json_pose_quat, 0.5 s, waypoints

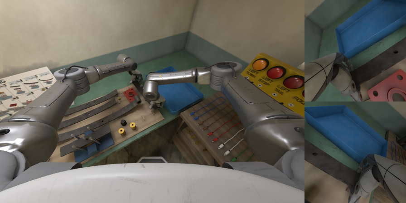R 523 -22 51, -15 24 -96, 51 -81 -28, 27, tips 15 21 123, 17 80 123, 7 47 70, -11 45 61. L 760 141 54, -16 23 -96, -57 77 28, 26, tips 15 -21 123, 17 -80 123, 7 -47 70, -11 -45 62. Base. Head 0 55. Camera 131 1 686, 57 0 -82, 0 -100 0
{"right": {"position": [0.523, -0.022, 0.051], "rotation": [0.138, -0.951, -0.275, 0.040], "gripper": 0.027, "thumb": [0.015, 0.021, 0.123], "index": [0.017, 0.080, 0.123], "middle": [0.007, 0.047, 0.070], "ring": [-0.011, 0.045, 0.061]}, "left": {"position": [0.760, 0.141, 0.054], "rotation": [0.038, 0.311, -0.940, -0.136], "gripper": 0.026, "thumb": [0.015, -0.021, 0.123], "index": [0.017, -0.080, 0.123], "middle": [0.007, -0.047, 0.070], "ring": [-0.011, -0.045, 0.062]}, "base": [0.000, 0.000, 0.000], "head": [-0.001, 0.959]}

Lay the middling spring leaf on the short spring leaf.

{"right": {"position": [0.524, -0.043, 0.072], "rotation": [0.120, -0.932, -0.339, 0.036], "gripper": 0.012, "thumb": [0.017, 0.049, 0.114], "index": [0.021, 0.053, 0.112], "middle": [0.007, 0.048, 0.069], "ring": [-0.011, 0.047, 0.060]}, "left": {"position": [0.737, 0.149, 0.079], "rotation": [0.032, 0.372, -0.920, -0.119], "gripper": 0.012, "thumb": [0.017, -0.050, 0.114], "index": [0.022, -0.053, 0.112], "middle": [0.007, -0.048, 0.068], "ring": [-0.011, -0.046, 0.060]}}
